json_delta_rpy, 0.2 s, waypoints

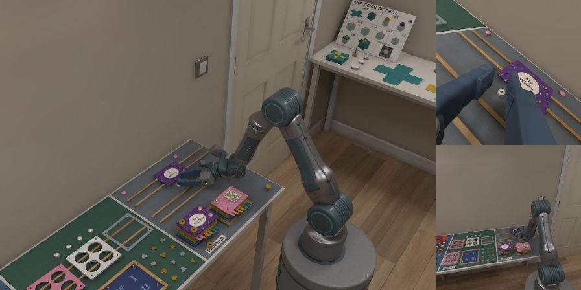R 632 -124 864, 90 9 -43, 15 -98 12, 23. Base. Camera 90 1227 2148, 22 -76 -61, -95 -31 4

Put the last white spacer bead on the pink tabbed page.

{"arm": {"position": {"x": 19.4, "y": -7.4, "z": -27.2}, "rotation": {"roll": -0.4, "pitch": 0.6, "yaw": -6.0}}, "base": {"forward": 0.1, "left": -1.2, "turn_left": 0.0}}
